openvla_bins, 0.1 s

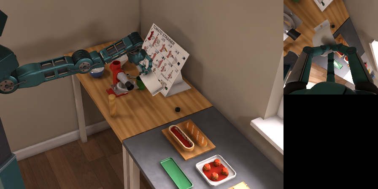R 25 -127 1983, 45 61 65, 68 23 -69, 7, tips 0 -12 151, 9 5 150, -11 7 151. Base. Camera 2335, 0 -78 -63

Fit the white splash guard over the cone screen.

120 122 132 131 140 149 41 128 130 126 126 126 125 130 127 125 128 128 128
